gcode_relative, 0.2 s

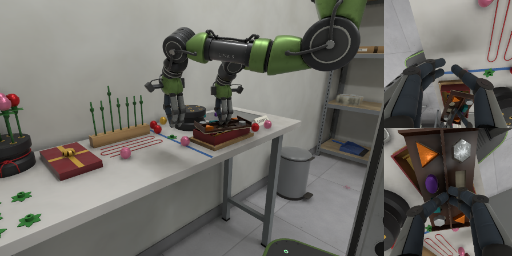R 429 0 75, -6 5 -100, -79 60 8, 0, tips 0 -8 144, 12 8 146, -12 8 147. L 492 236 122, -4 2 -100, 88 -48 -4, 11, tips 0 15 145, 12 -13 146, -12 -14 147. Base. Camera 63 819 334, 50 -81 -31, -85 -52 -1

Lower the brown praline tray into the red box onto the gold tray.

T1 G91 G1 X0.0 Y-0.1 Z0.4 A0.1 B0.1 C6.4 S0.0
T2 G91 G1 X0.0 Y0.0 Z0.0 A0.0 B0.0 C0.0 S11.4
